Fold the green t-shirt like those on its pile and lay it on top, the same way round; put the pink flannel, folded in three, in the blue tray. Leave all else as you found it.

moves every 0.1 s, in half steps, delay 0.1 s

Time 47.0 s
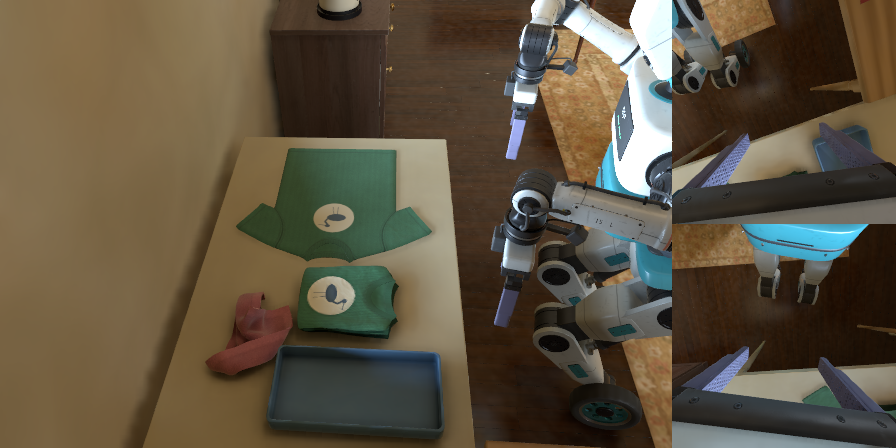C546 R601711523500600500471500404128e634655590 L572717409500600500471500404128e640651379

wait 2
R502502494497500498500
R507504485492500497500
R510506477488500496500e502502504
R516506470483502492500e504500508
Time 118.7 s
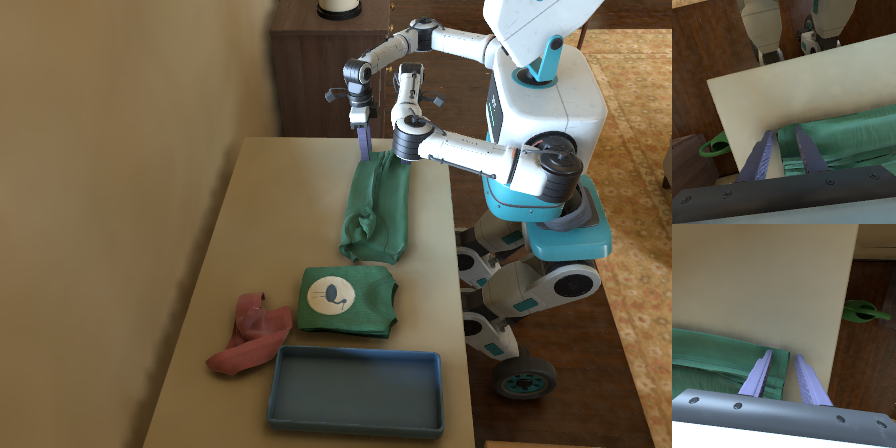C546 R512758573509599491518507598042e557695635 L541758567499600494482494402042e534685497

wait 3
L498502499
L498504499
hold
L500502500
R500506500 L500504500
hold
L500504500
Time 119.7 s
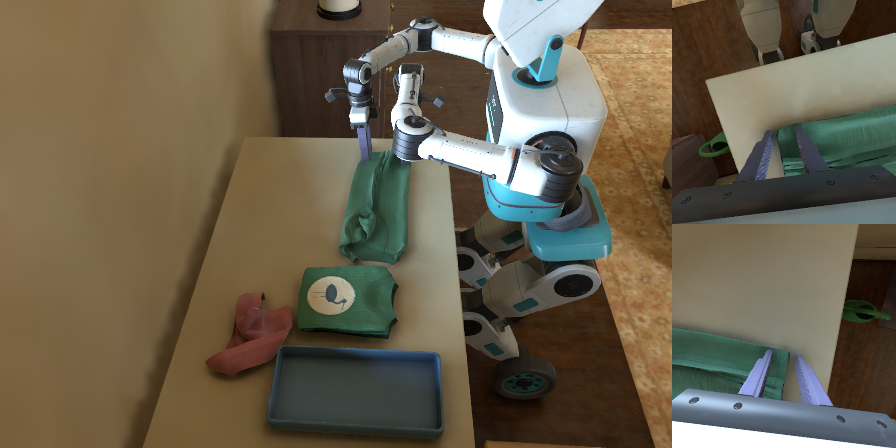C546 R512758573508599491518507598042e557695634 L541758567499600494482494402042e534685496

R500504500 L500506500
hold
hold
R500504500500500500497 L500504500501500498497
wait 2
L500504500500500500497
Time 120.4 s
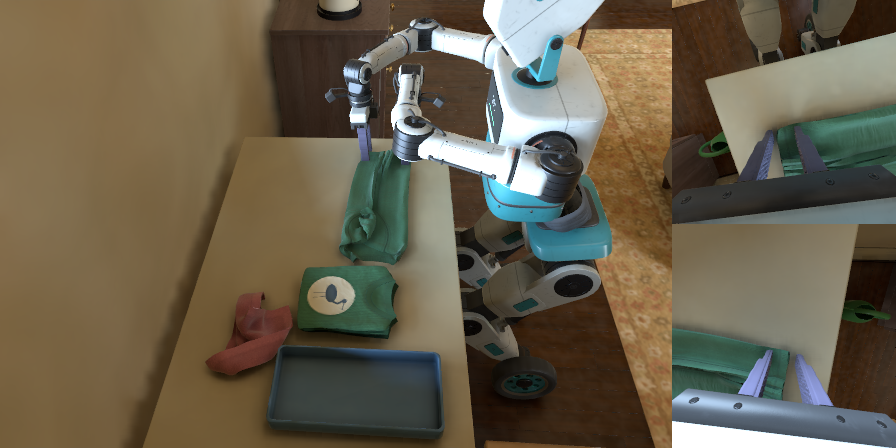C546 R512758573508599491518507598042e557695634 L541758567499600494482494402039e534686496

hold
R500504500498500499497 L499504502501500498497
hold
R500504500500500500497 L502506501502500501497
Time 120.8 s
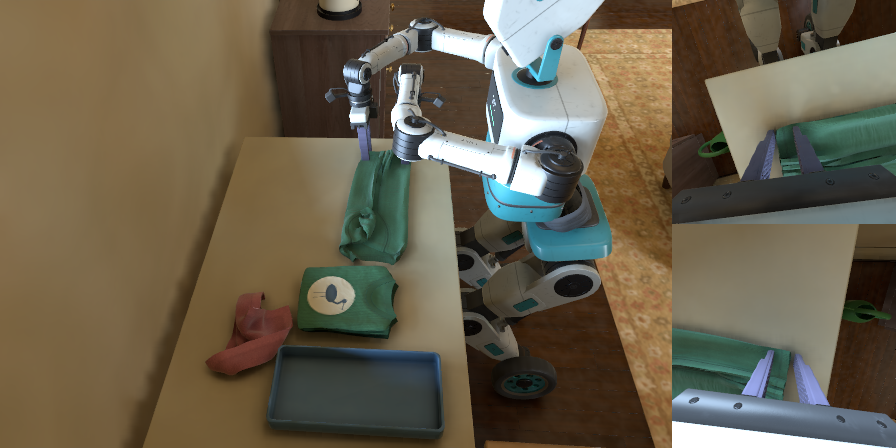C546 R512758573509599491518508598036e557695634 L540758567500600494482494402033e534685496

L502506501502500501500
R500504500500500500497 L502504501501500498497
hold
R502504501500500500497 L500504503501500498497
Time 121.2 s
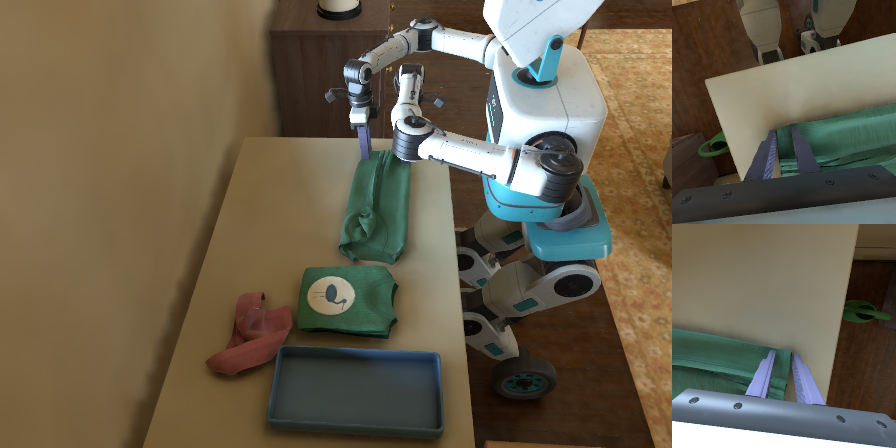C546 R512758573508599491518508598031e557695635 L541758567499600494482494402028e534685496

hold
R502504501500500500497 L502504501501500498497
R500506500
R500506500501500498497 L500504500500500500497
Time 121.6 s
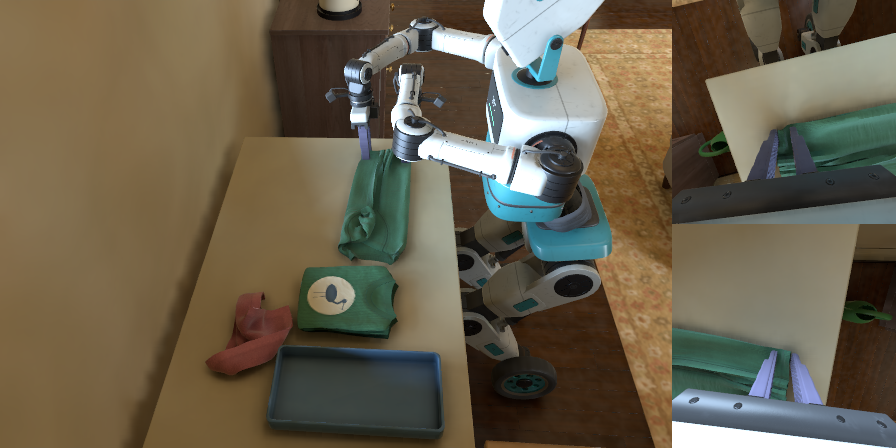C546 R512758573508599490518508598026e557695635 L541758567499600494482494402023e534685496

hold
R500506503501500498497 L499504502501500498497
hold
R500506503500500500497 L500506503500500500497
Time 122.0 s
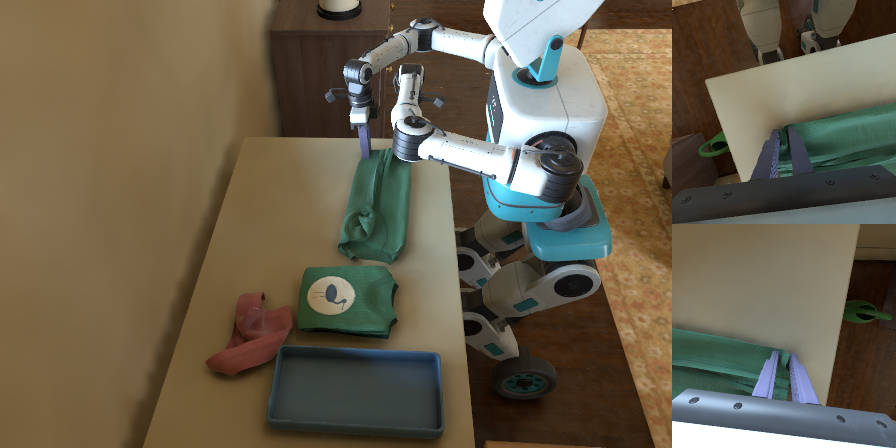C546 R512758573508599491518508598021e557695635 L541758567499600494482494402018e534685496

L500504503500500500500
R500506503501500498497 L502504501501500498497
L500506500
R500508503501500498497 L500506500500500500497
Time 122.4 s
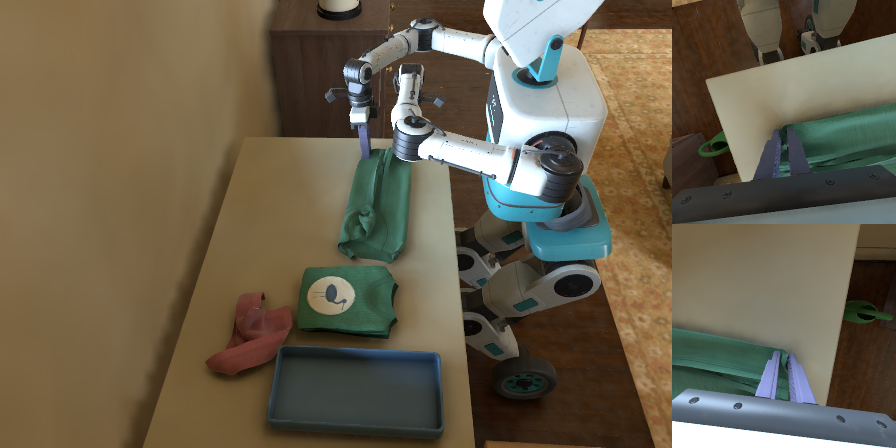C546 R512758573508599490518508598016e557695635 L541758567499600494482494402013e534685496

hold
R500506503501500498497 L500506503501500498497
hold
R502508504500500500497
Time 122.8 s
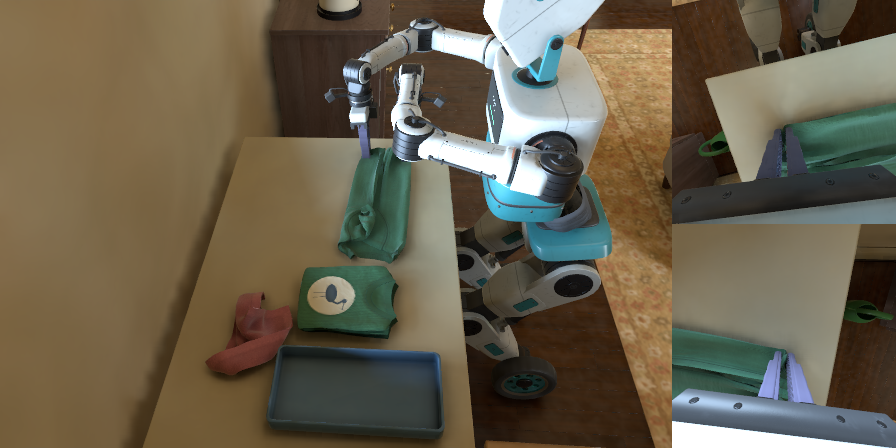C546 R512758573509599490518508598011e557695634 L541758567499600494482494402008e534686496

hold
R500508503503500500497 L500508500
hold
R502508501 L500506500
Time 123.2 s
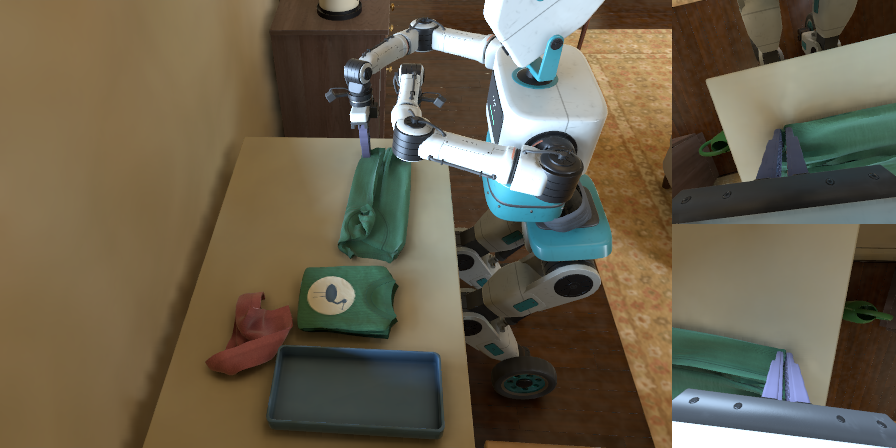C546 R512758573508599490518508598005e557695635 L541758567499600495482494402008e534686496

hold
hold
R502506501501500498507
hold
hold
hold
R500508500
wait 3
R502508501500500500490 L502504501
hold
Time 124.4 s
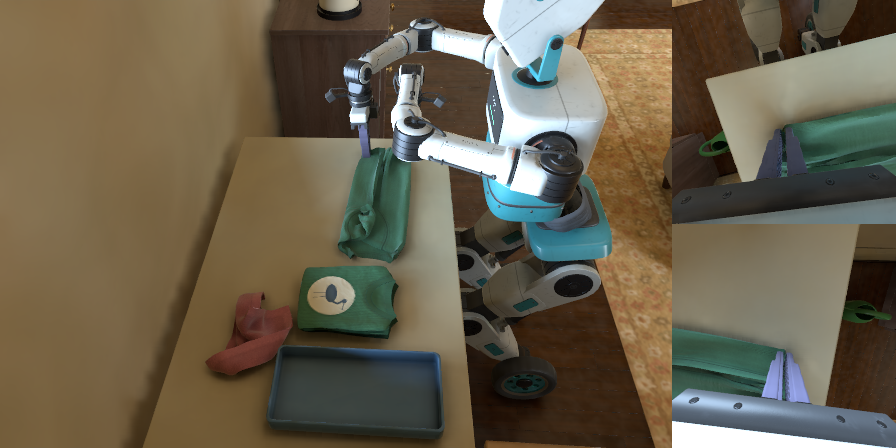C546 R512758573508599491518508598005e557695634 L541758567499600495482495402008e534686496

hold
hold
hold
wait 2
R498500499 L500498500
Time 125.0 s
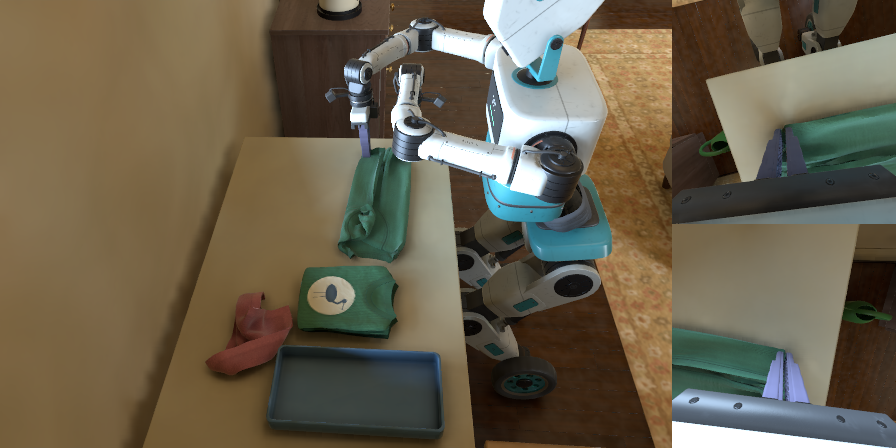C546 R512758573508599491518508598004e557695635 L541758567499600495482495402008e534686496

R495492496503498500500 L498488499501498498500
R491478493504496501500 L496478499503496500500
R485468490506496502500 L494468498503496500500
R483466489506496502500 L495464496503496500495
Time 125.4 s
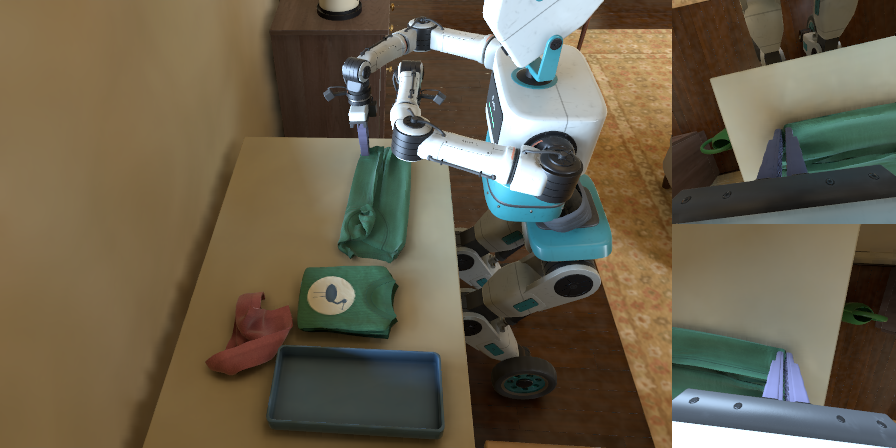C546 R510754572508599493516506599004e555694633 L540754567500600496484496401007e534684495

R482466491506496502500 L495466496503494500500
R482468491503494502500 L492468497503494500500
R481468492503494502500 L491468495503494500500
R479468491505496504500 L492470497503494500500
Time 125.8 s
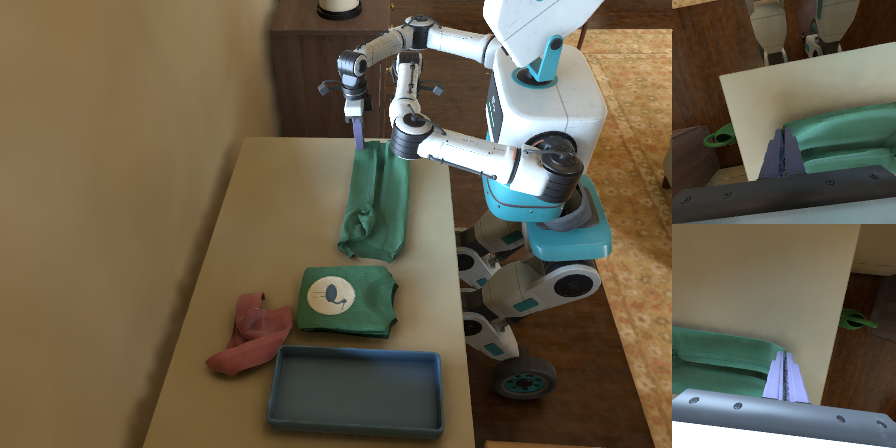C546 R506746570506600497512502599004e551689627 L538746566500600498489498401005e533680492

R479470491505494504500 L492470497503496500500
R482476493 L492476497503496500500
R487484494502498501500 L494484498
R492492497502498501500
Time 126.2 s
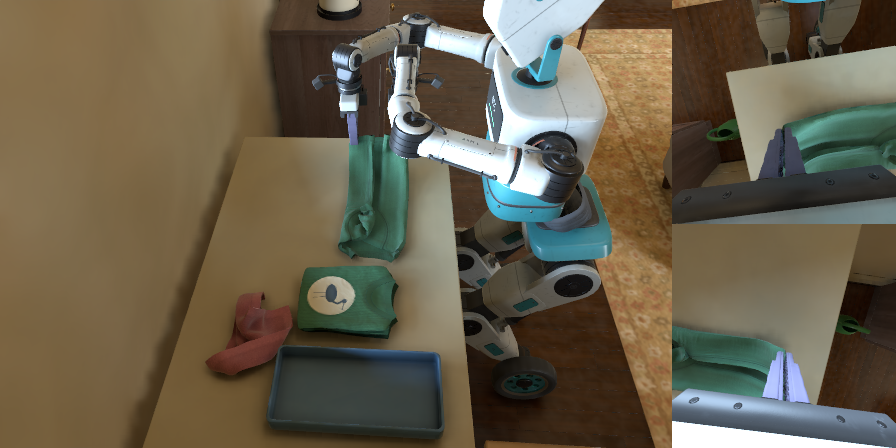C546 R502741568505600499509501600004e549687624 L537741565500600500492500400005e532678490

L500498500
hold
hold
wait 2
R499488502503500500500 L499488502503500500500
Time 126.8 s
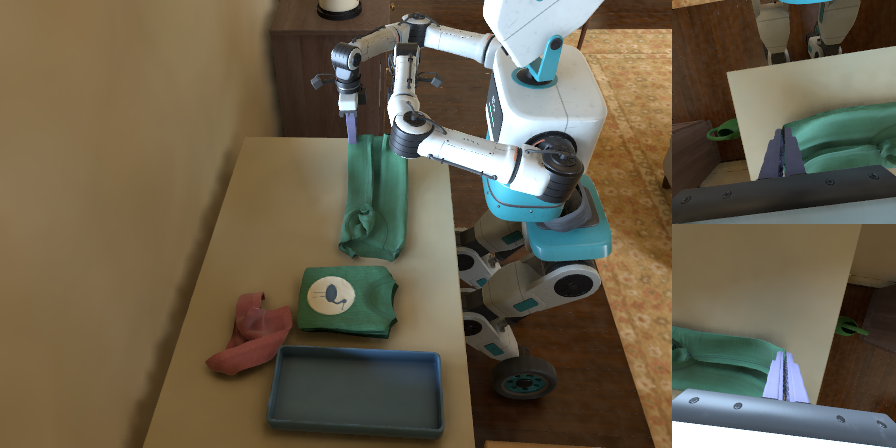C546 R502741568504600500508500600004e548686623 L537740565500600500492500400005e532678490

R499472504507500501500 L500474503506498499500
R499456504509500502500e497460490 L499458504508498499500e500476487
R499446507510500503500e498440486 L499446507510500500500
R498440509512498502500e504432485 L499440507511500499500
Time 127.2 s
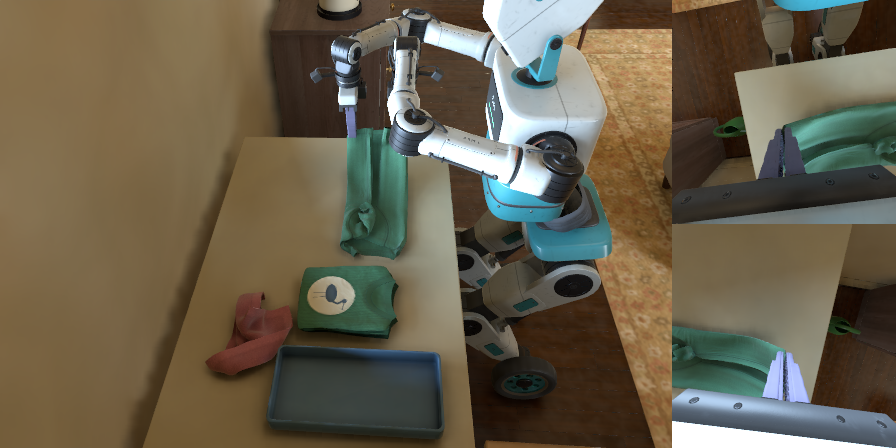C546 R501732569503600506508494599004e548678621 L537732566500600506492506400005e532673488

R500440510512498502500e503432480 L499442507511500499500
R501442508514500501500e506436477 L500442510513500500500
R503442510514500501500e510434475 L501442511514500498500
R500442510516500500500e514432470 L501442511514500498500
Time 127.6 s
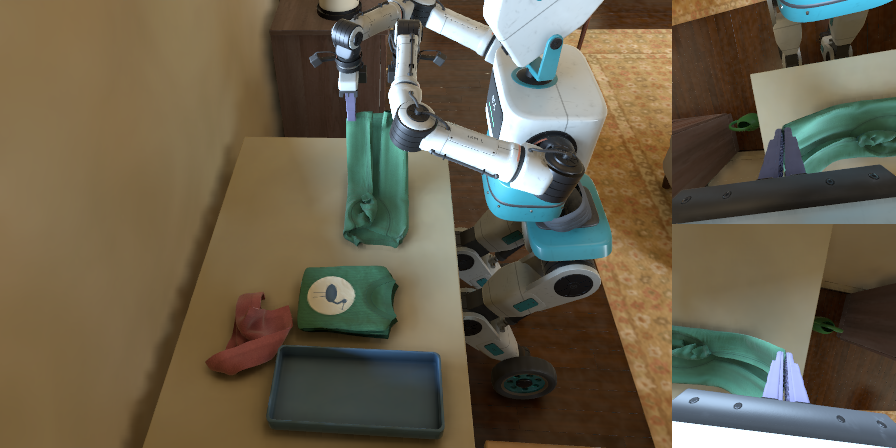C546 R501721571502599514508486599004e549667618 L537720568501599514492514401004e532670486

R498440512516500500500e515434466 L500442513516500500500
R500440513517500498500e516438461 L500442513517500498500
R503444512517500498500e518440461 L501444511517500498500
R501454511513500500500e517450465 L501454511513500500500
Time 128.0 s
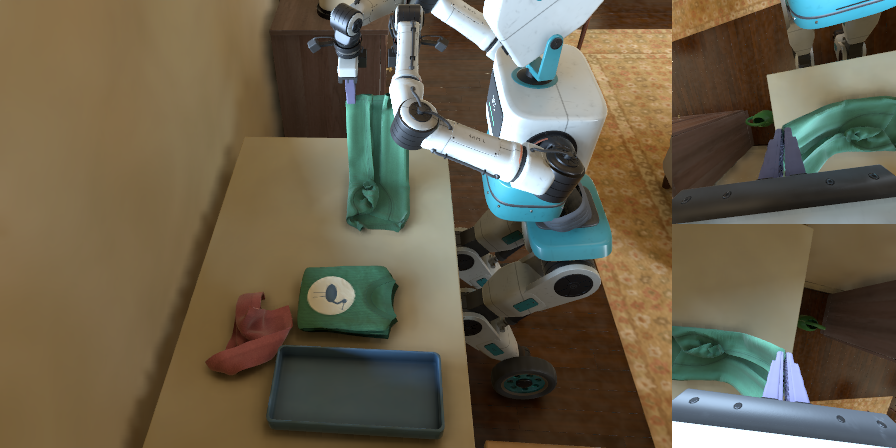C546 R501707573503597526508474596004e552652610 L537707570502597525492525404004e533666482

R501468508510500500500e516464474 L501468508508500499500
R499484504e508482483 L501484506
L499496502503498500500
hold
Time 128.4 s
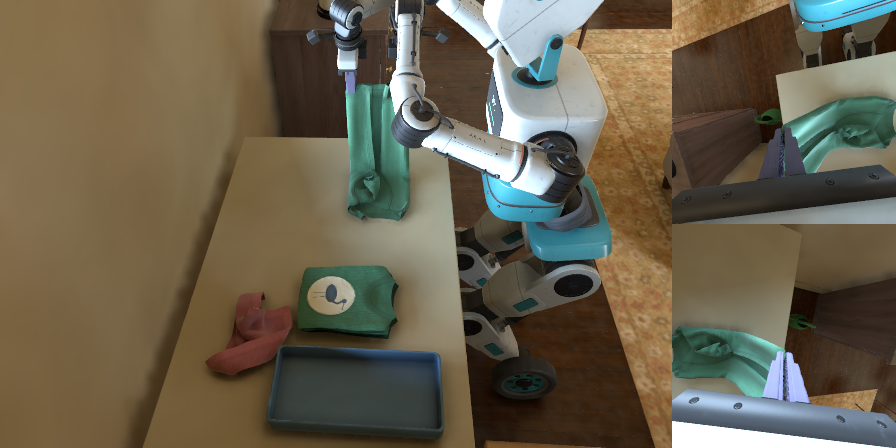C546 R501702575503595531508469595004e555644604 L537702572502595531493531405004e533664481

L500500500
hold
R500500500
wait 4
R500506490 L500506490498502499500
R502512478497500500500 L500514477497502500500
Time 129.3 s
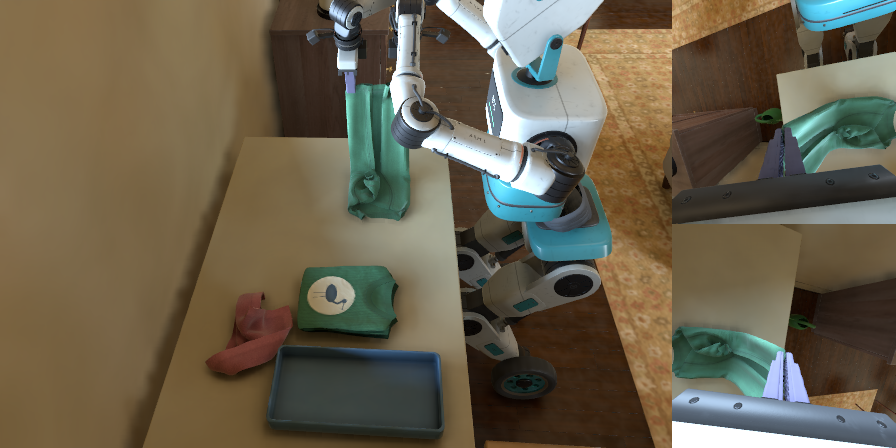C546 R502702574503595531508469595004e555645604 L537702571502595530493531405004e533664480

R503520464496498499500 L501522463497500500500
R502526456494498501500 L502524456496500499500
R501526450 L500526452496502499500
R500524449496500502500e490504471 L500524449496500499500
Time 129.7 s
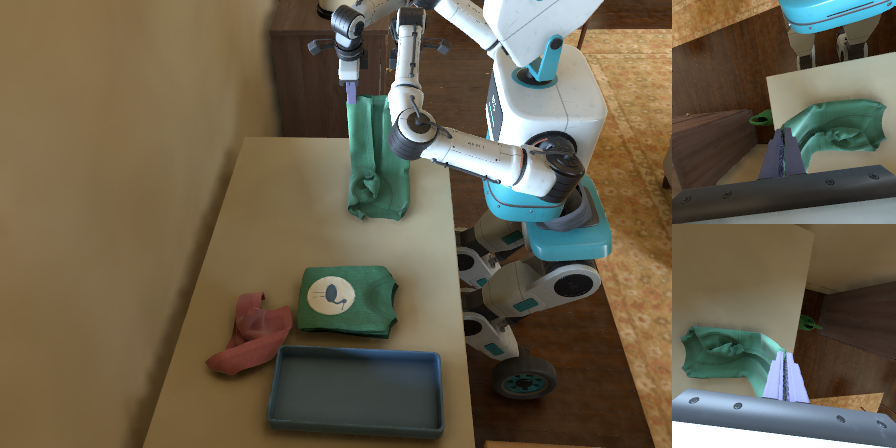C546 R502707565502596528507472596004e552647600 L537707562502596528492528404004e530668473

R500524449494500501500e489504468 L498524448496500499500
R500522449 L498522448496500499500
R500522449497500500500 L500522449496500499500
R500522449497500500500 L500522449497500500500
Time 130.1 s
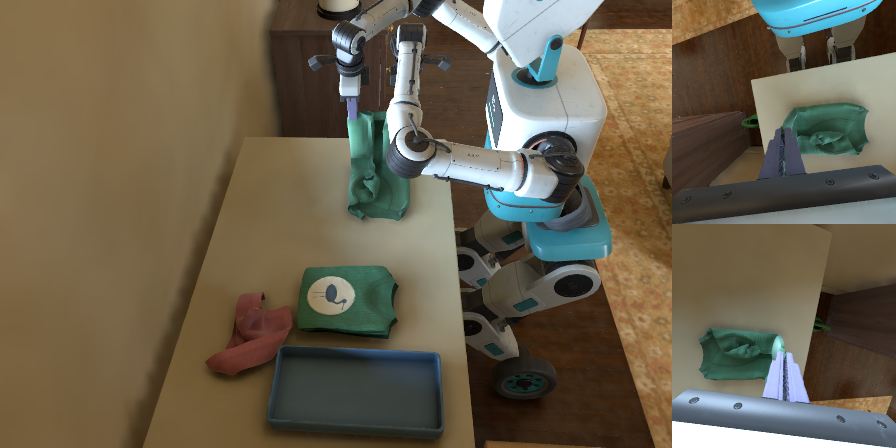C546 R502712555502597526507474596004e550648595 L537712552503597526492526404004e529671465

R499526450497500500500 L499524450497500500500
R499528450497500500500 L497526452496500499500
R497528452497500500500e490512464 L497528452
R497528452497500500500e493512464 L497530452497500500500
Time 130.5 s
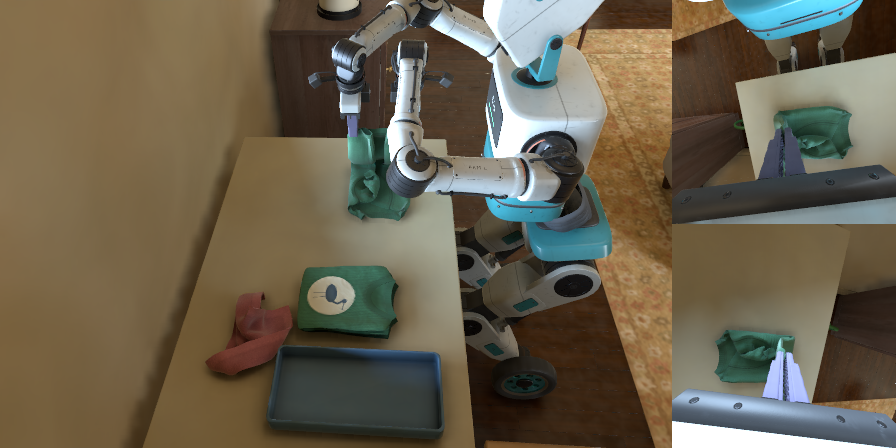C546 R502718543502597523507476597004e547652586 L537718540503597524492524403004e529676453

R497532452496500502500e491516467 L497532452496500502500
R498534455e492520468 L498534455
R498534458497500500500e492520468 L498536458496500499500
R497538459497500500500e492522471 L497536459496500499500
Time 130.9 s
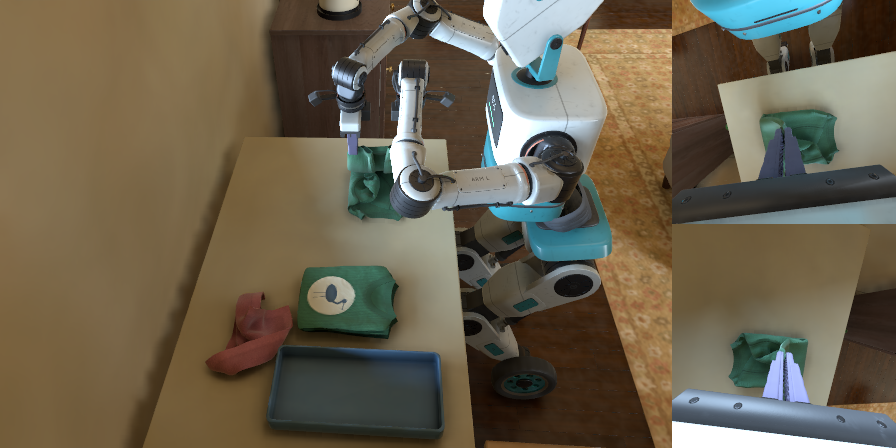C546 R501725532502598521508479597004e545656578 L536725530502598521492521403004e530680443

R496540463496500502500e490524474 L497538462
R497542465e493526477 L497542465497500500500
R498544468496498499500e493526477 L496546466494500501500
R496548469496500499500e493528479 L496548469
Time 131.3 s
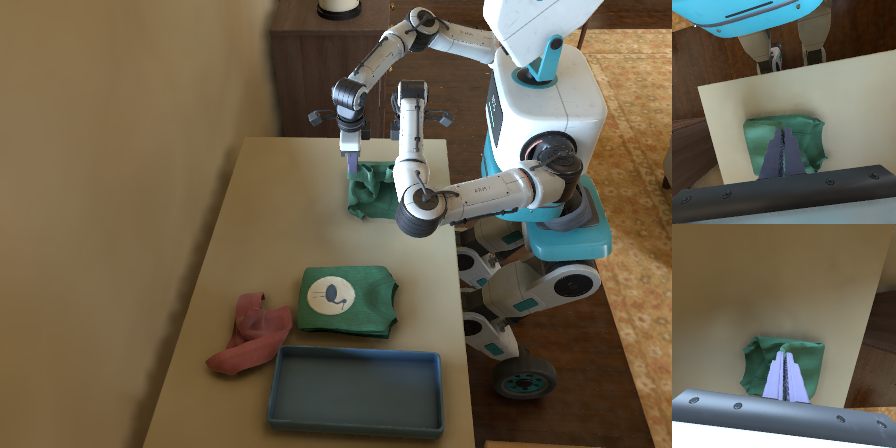C546 R501733525501598520508480598004e544660574 L536733522502598519492519402004e532684437

R497548472496500502500e494524482 L498548473497500500500
R497550475496500502500 L499548476496500499500
R499552479494500501500 L497550478494500501500
R499550482494500501500 L499552482496500502500
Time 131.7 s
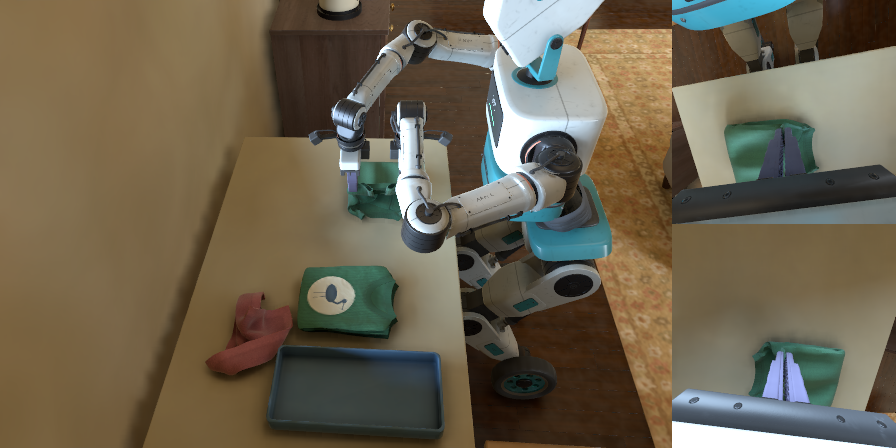C546 R500746519501599516508484598004e542668569 L535746516502599516492516402004e534691431

R500542487 L498542486497500500500
R499530492497500500500 L499530492497500500500
R498516496 L500516497
hold
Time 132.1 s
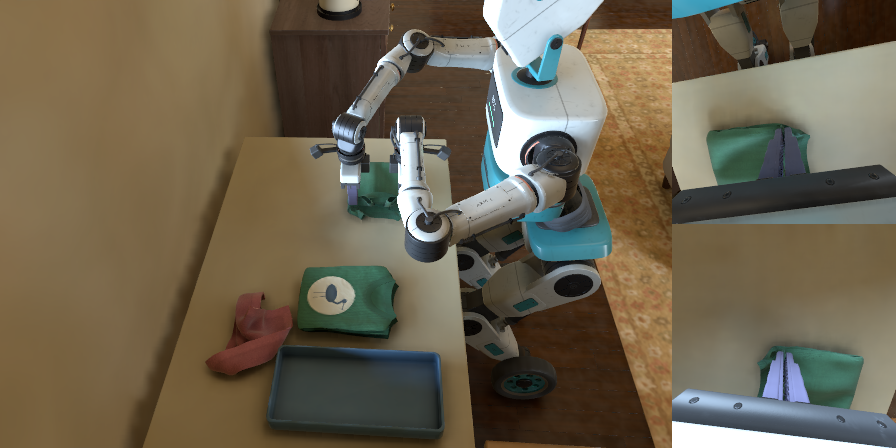C546 R500752517501599514508486599004e541672568 L535753514501599514492514401004e535694430

hold
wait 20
R500500500500500500540 L500500500500500500540
R500500500500500500540 L500500500500500500540
R500500500500500500540 L500500500500500500540
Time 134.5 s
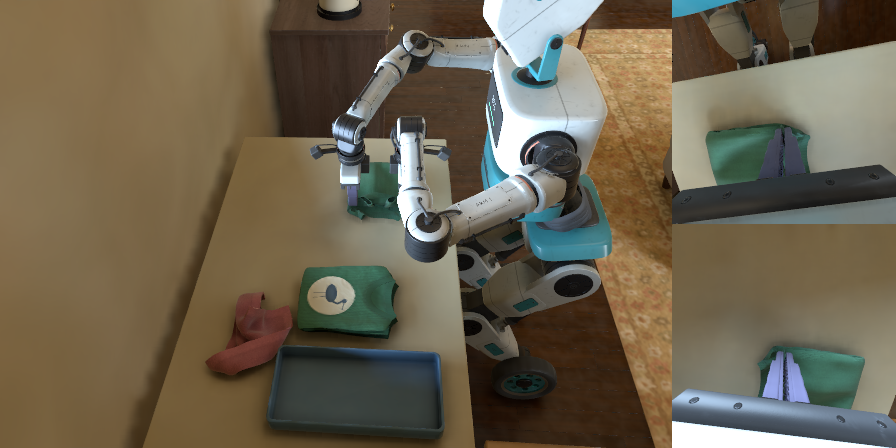C546 R500753517501599514508486599004e541672568 L535753514501599514492514401004e535694430

R500500500500500500540 L500500500500500500540
R500500500500500500534 L498500499500500500540
L500500500500500500532
L500500500
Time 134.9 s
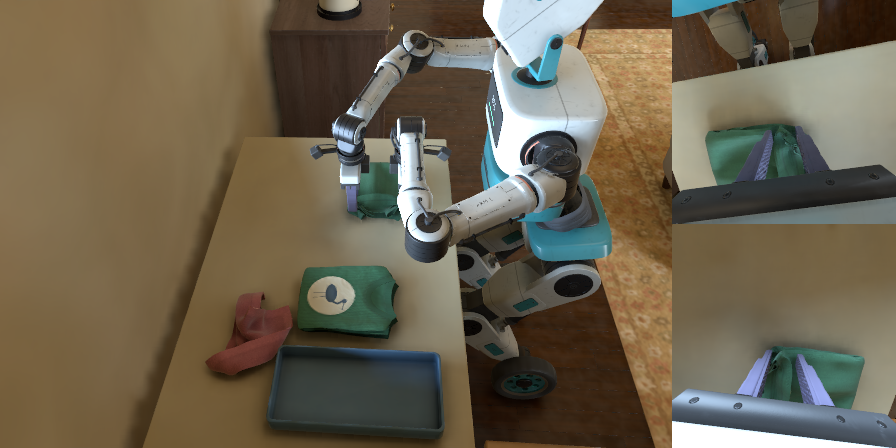C546 R500753517501599514508486599051e541672568 L535753514501599514492514401044e535694430

hold
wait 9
R501496496497500500500 L499496494497500500500
R500494490494500501500 L497494490494500501500
R500496484494500501500 L496496486493500499500
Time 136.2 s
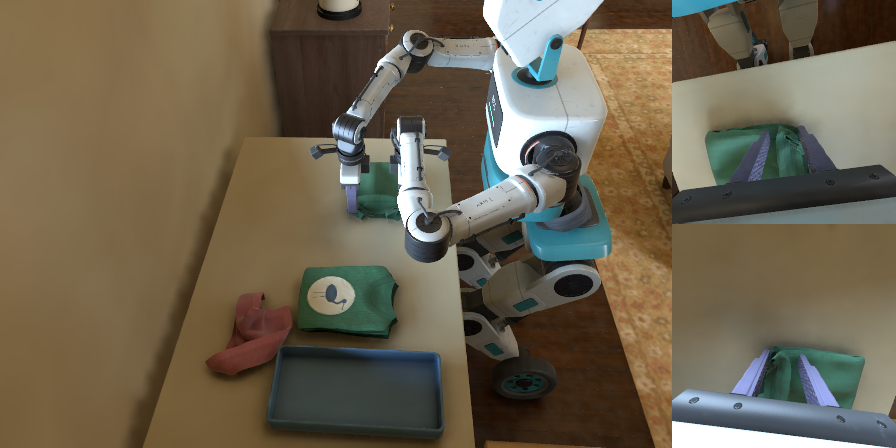C546 R500752516501599513508487599052e541672569 L535752514501599513492513401053e535694430

R502500481494500501500 L494500482493500499500
R502508484 L494508485e502494497
R502514491 L497514490497500500500
R501516496 L498516496
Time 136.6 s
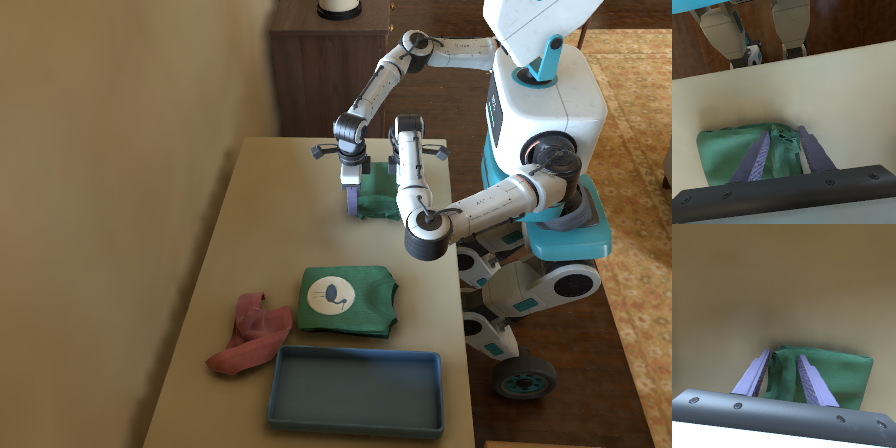C546 R500753513501600509508491599052e541673568 L533753510501600509492509401053e535693430

R500514500 L500514500
R500508500 L500508500
hold
R500500500
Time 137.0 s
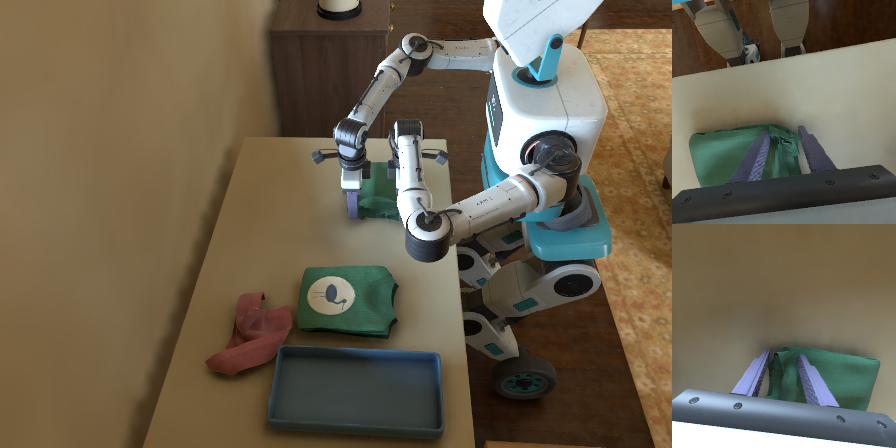C546 R500755513501600509508491599052e541674568 L533755510501600508492508401053e535694429

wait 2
R500502500 L500502500
R500504500 L500506500
L500506500
R500502500 L499506502
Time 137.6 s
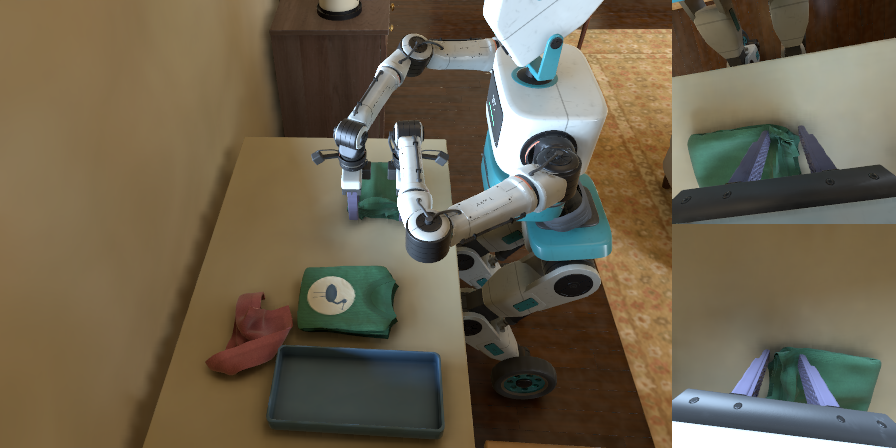C546 R500756513501600509508491599052e541674568 L533756510501600508492508401053e535694429

R500502500
L500504500
R500502500 L500506500
R500504500 L500508500
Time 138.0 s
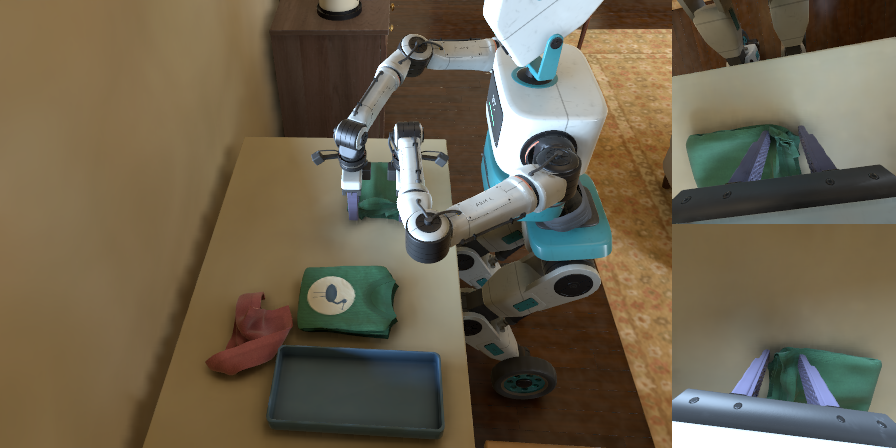C546 R500756513501600509508491599052e541675568 L533757510501600508492508401053e535695430

L500508500
hold
R499502502
R499504502
L500506500
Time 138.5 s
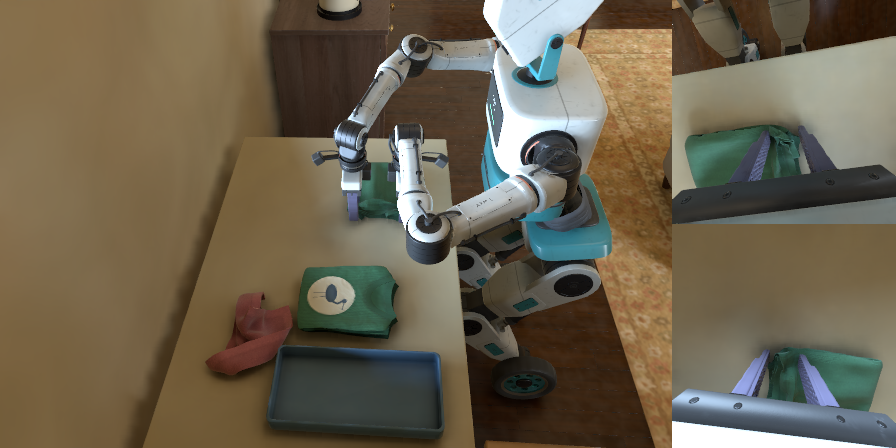C546 R500757513501600509508491599052e541675568 L533758510501600509492509401053e535695429

hold
R500504500
hold
hold
L500504500
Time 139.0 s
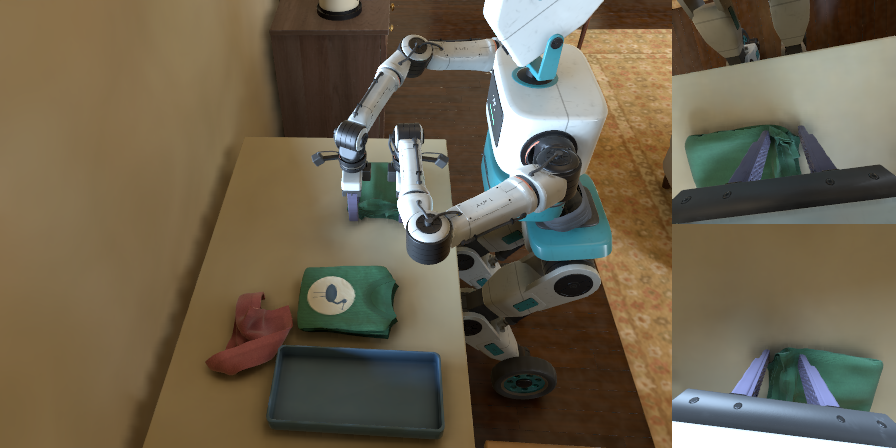C546 R501757513501600510508490599052e541675568 L533757510501600509492509401053e535695429

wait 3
R500504500
hold
R500504500498500499497 L500504500500500500497
hold
L500506500
R500502500500500500497 L500506500498500499497
hold
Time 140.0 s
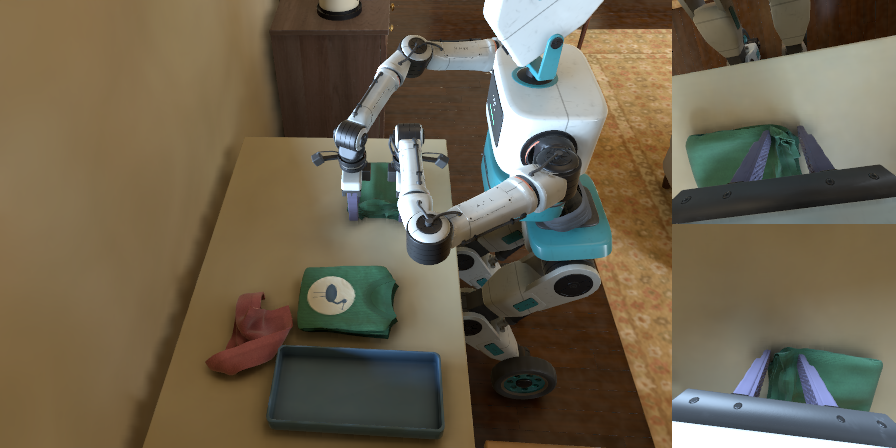C546 R501757513501600509508491599049e541675568 L533758510501600509492509401050e536695429

R498504499497500500497 L500504497498500499497
L500506497
R500504497500500500497 L500506497497500500497
R500504497 L501506498
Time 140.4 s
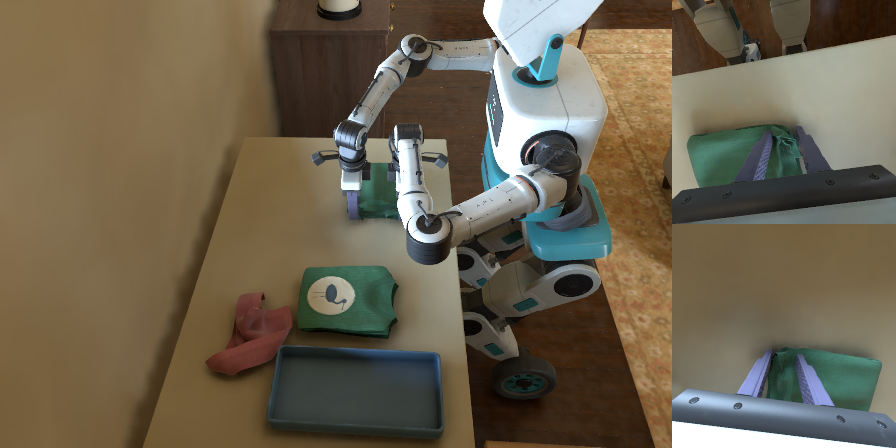C546 R500757513501600509508491599044e540675569 L533757511501600509492509401045e536695429

R501504498498498499497 L501508498498500499497
R500504500
R500506497497500500497 L501506496498500499497
hold
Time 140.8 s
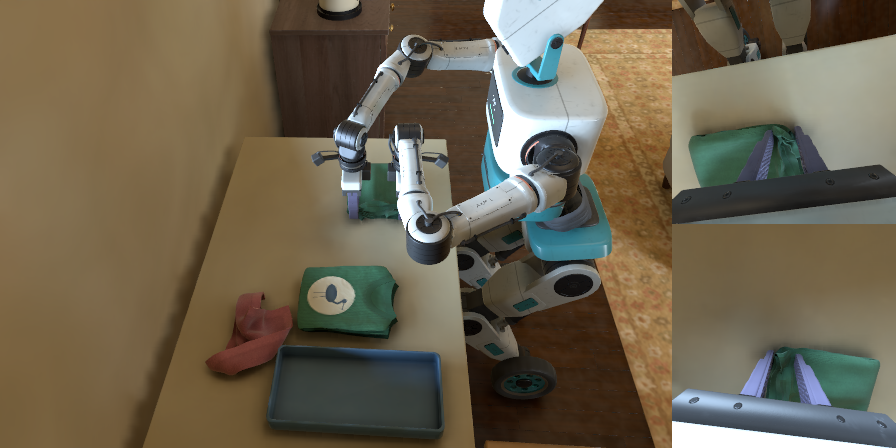C546 R501757513501600509507491599038e540675568 L533757511501600510491510401039e536695429

R500506497500500500497 L501508496497500500497
hold
R501506498498500499497 L501510496497500498497
hold
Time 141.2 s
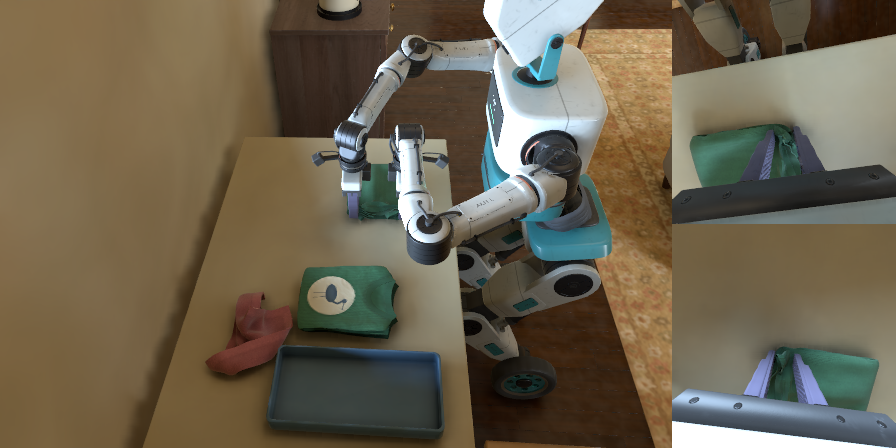C546 R500757513500600510508490599031e541675568 L533757511500600510491510401032e536695429

R500506497498500499497 L501508496498498499497
hold
R500506497498500499497 L501508496496500499497
hold
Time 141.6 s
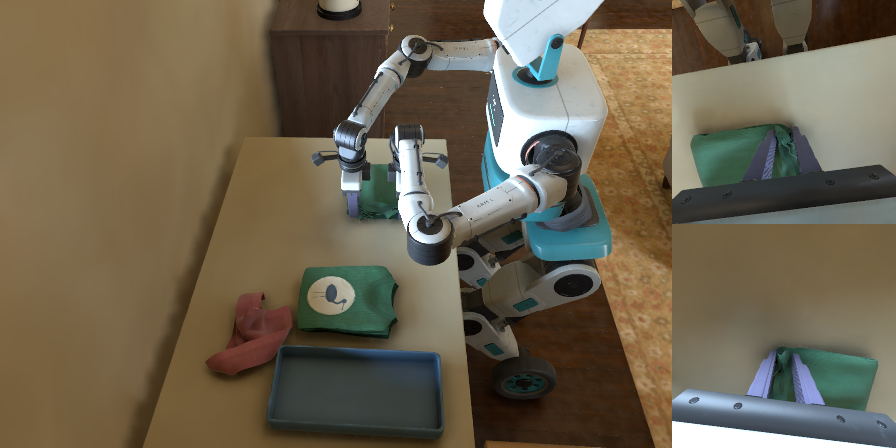C546 R500757513501600510508490599029e541676568 L533757511500599510492510401030e536695429

R501506498499500502497 L500508497498500499497
L501508496498500499500
R500508497498500499497 L501508496497500498497
R500506497
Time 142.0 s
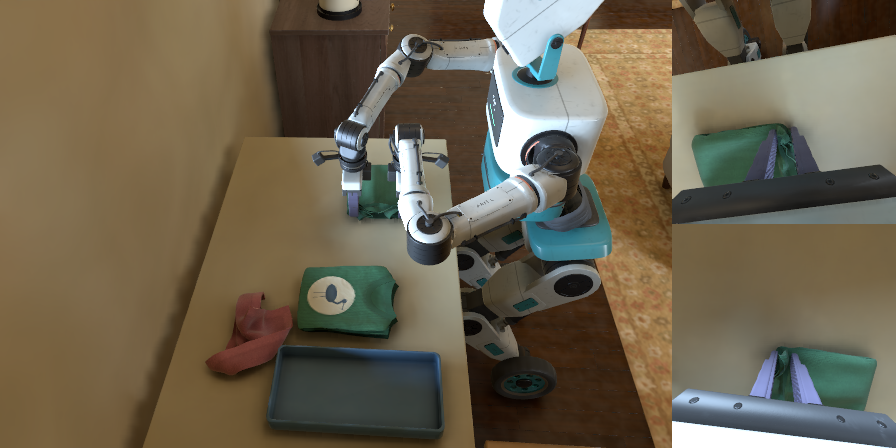C546 R500757513500600510508491599024e540675568 L533757511500600510492510401026e536695429

R500506497498500499497 L501508496497500500497
hold
R500506497498500499497 L501510496498500499497
hold
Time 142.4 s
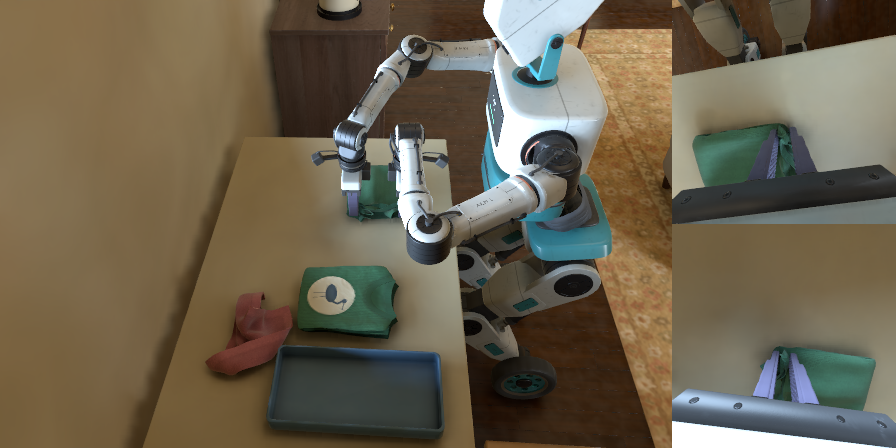C546 R500757513501600509508491599019e540675568 L533757511500600509492509401022e536695429

R501508498499498502497 L501508496497500498497
hold
R500506497498500499497 L502508497498500499497
hold
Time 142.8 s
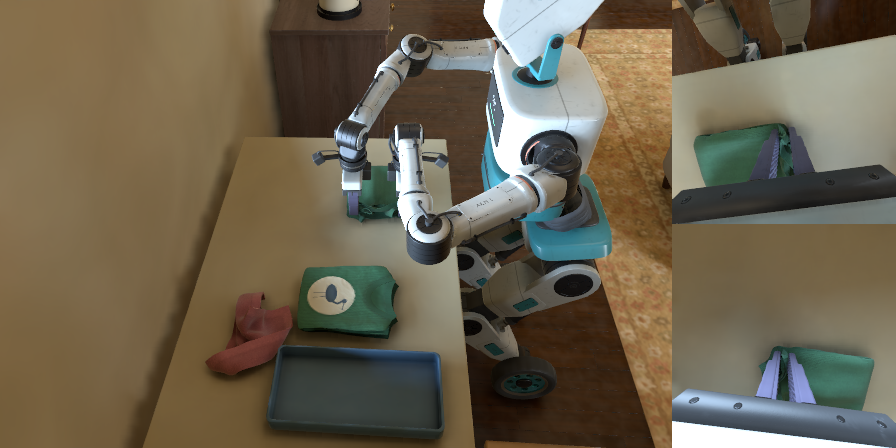C546 R500757513500600509507491599012e540675569 L533757511500600509491509401018e536695429

R501506496498500499497 L501510496497500498497
hold
R501508498500500500497
L501508496
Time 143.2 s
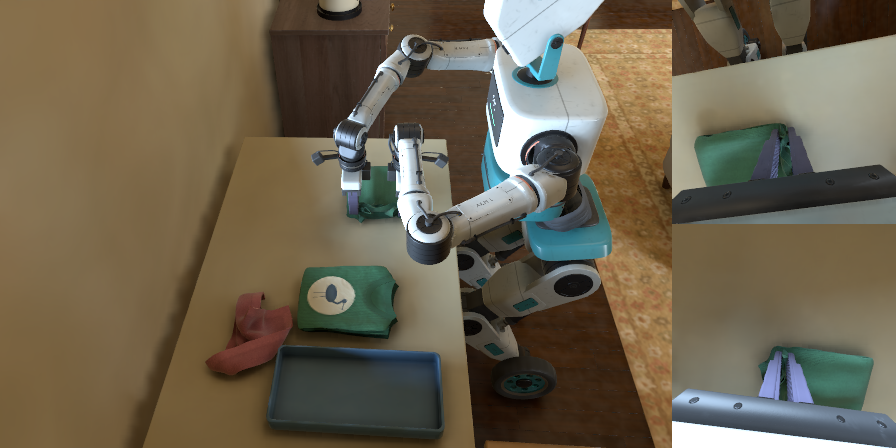C546 R500757513501600509508491599010e540675568 L533757511501600509491509401017e536695429

hold
hold
R500506497
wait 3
R501508498 L502506497
hold
L500508497497500500497
hold
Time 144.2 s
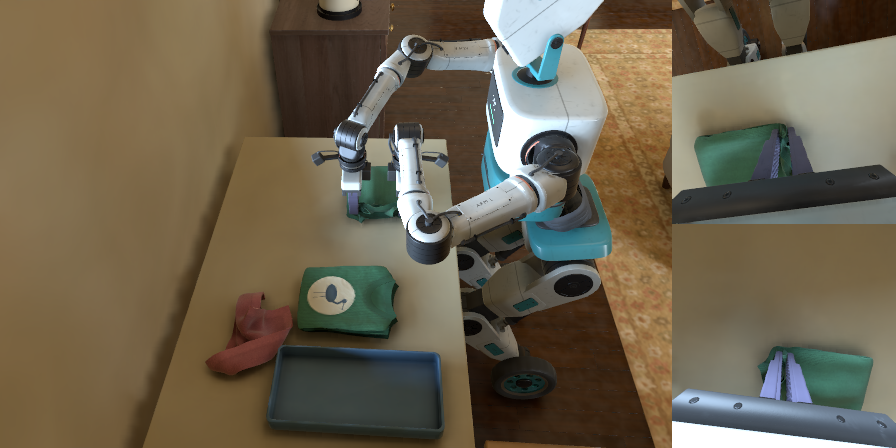C546 R500757513500600510508490599008e540675568 L533757511501600509492509401016e535695429

hold
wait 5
R501506498498500499540 L502508497498498499492
R501500498497500498540 L502504497498498499492
R501496498497500498540 L501502496500498497492
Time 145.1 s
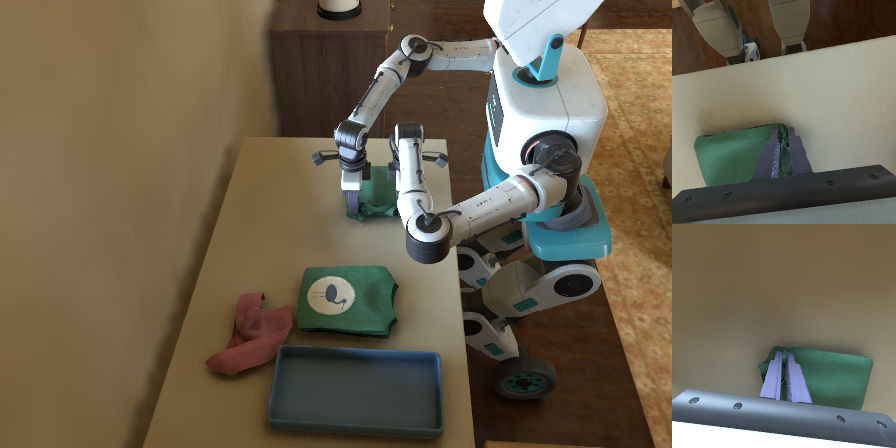C546 R500757513501600509508491599008e540675569 L533757511500600509492509401014e535695429

R501498498498500499540 L501502496497500498495
R500500500500500500535 L501504498498500499495
hold
hold
